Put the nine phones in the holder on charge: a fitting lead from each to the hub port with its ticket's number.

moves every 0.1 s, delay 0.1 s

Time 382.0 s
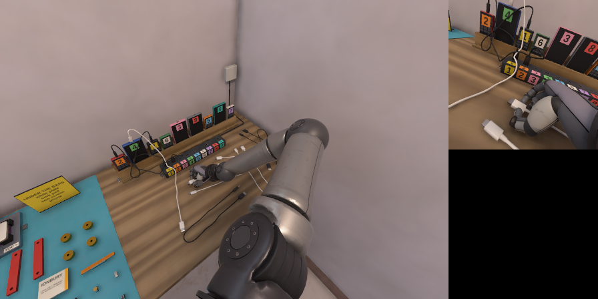C546 R466656354452586483453491588006t516525590i515550592m505536562r492534555e547568325 E437546

Rt500511494i502488492m500500498r500500498
R499500499t501516492i503485490m500500497r500500497
R499496499i503486491m500500497
R499491500t501517492i503484491m500500497r500500498
R499484500t500513495i502488494m500500497r500500498
R499479499t500507497i501492496r500500498
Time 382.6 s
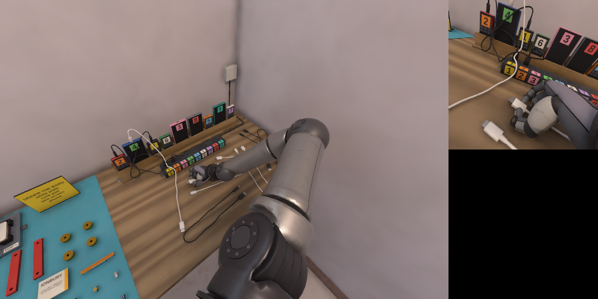C546 R466655354452586483453492588004t515526590i516549592m505536557r492534552e548567325 E437546

R499483498m500500497r500500498
Rr500500498
Rr500501498
Rm500501499
hold
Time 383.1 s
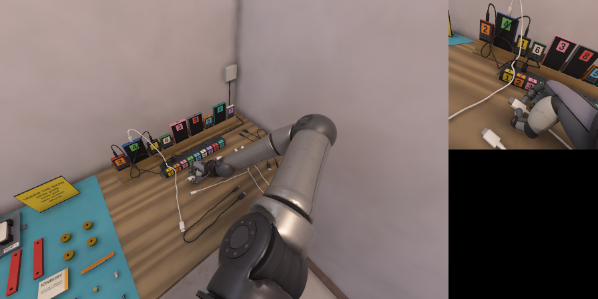C546 R466650354452586483453492588005t515526590i515549592m505537553r492535548e549564324 E437546

Rm500501499r500501499
R499498500
R498490502504498500500
R497480505509495499500
R494476509520489497500
R492477512530483495500
R490482515538479493500
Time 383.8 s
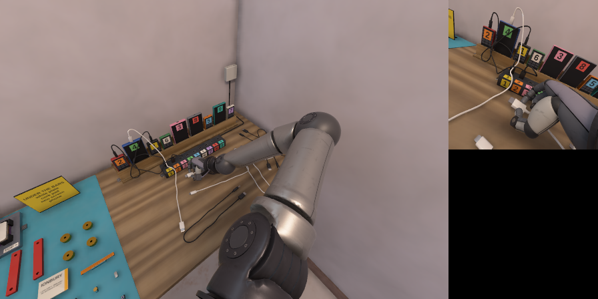C546 R465644357455589492446480582005t515526590i515549592m505538553r492535547e550561323 E437546

R489486516541477493500t501508497i502491495r499501499e498504502
R489490516542476492500t501510496i502490494
R490492515542476492500t501512494i502488492
R491493514542475491500t502514493i503487491
R492494513542475491500t502515492i502485490
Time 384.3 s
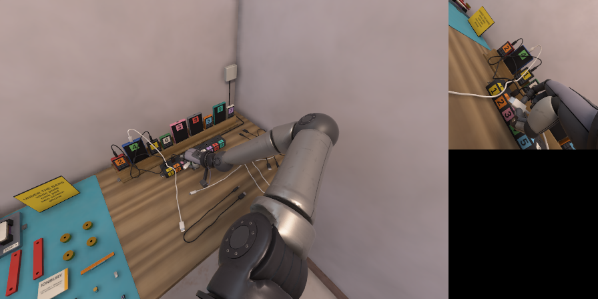C546 R461639365461586534420450534005t515526590i519549592m505538553r491536546e549564324 E437546

R493495512541474491500t502517491i500484489
R494496510540473491500
R495497508540472491500
R496498506540472490500
R496501505537473491500
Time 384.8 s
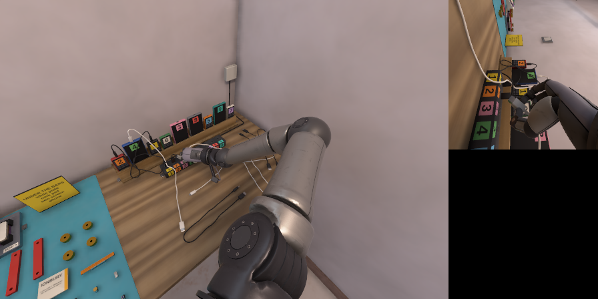C546 R458636372451560563413461469005t516526590i516549592m505538553r491536546e547567325 E437546

R496503506534475492500
R494508507525480494500t501517491i503484490
R491511509516487496500t500512494i502488493m500501499
R488510511508494498500t500509496i502491495
R485507513i501491495
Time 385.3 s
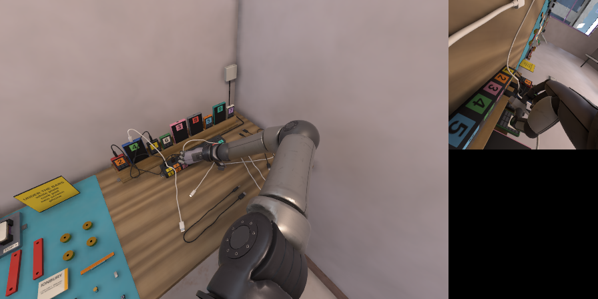C546 R455638375435539566426490434005t515526591i517549592m505538552r491536546e542573328 E437546

R485503513
R487501511500500500500
R491500507
hold
hold
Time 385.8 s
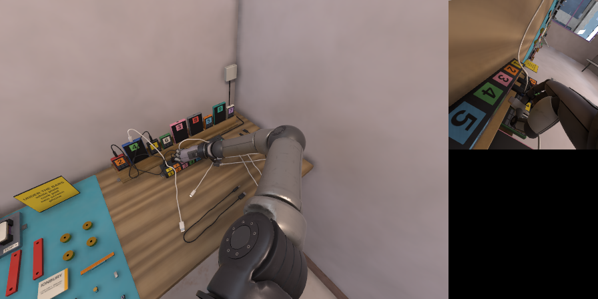C546 R450640380435538566427491433005t515526591i515549592m505538552r491536546e538576329 E437546

hold
hold
hold
R499501499503503500500
R498502498505505500500
R499504498505505499500
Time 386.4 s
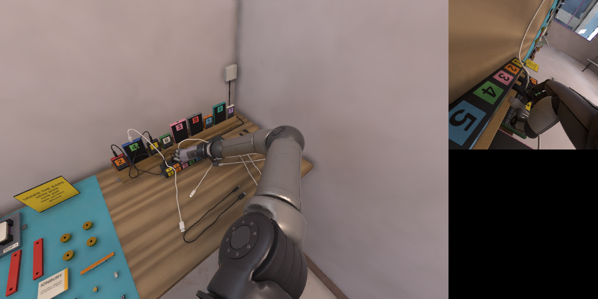C546 R450640380437536568425492434005t515526591i515549592m505538552r491536546e538577329 E437546

R499504498t500508497i501492496
R500505499
R499505499
R499504499501500498500
R498505499501500497500t501510496i502490495
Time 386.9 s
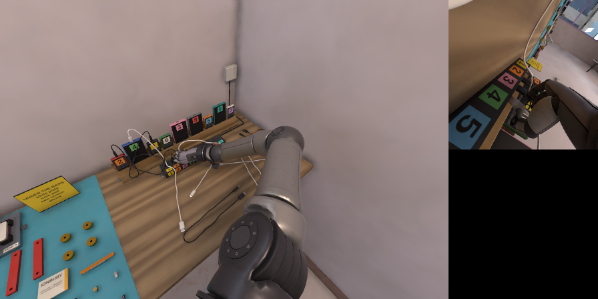C546 R450642380438534571423495436005t515526591i515549592m505538552r491536546e537577330 E437546

R498504499501500497500t501511495i502489494
Rt501513494i503488493
Rt501515493i503487492
Rt501516492i503485491
R498503500t502517491i504485490
